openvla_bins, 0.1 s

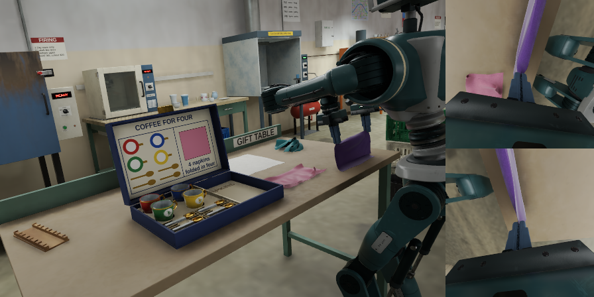R 647 -84 1451, 15 99 5, -59 5 80, 2. L 464 -32 1315, 26 96 13, 60 -5 -80, 2. Base. Camera 449, -10 -97 -24

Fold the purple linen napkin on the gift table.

125 130 133 128 128 127 0 125 130 132 127 128 127 0 128 128 128
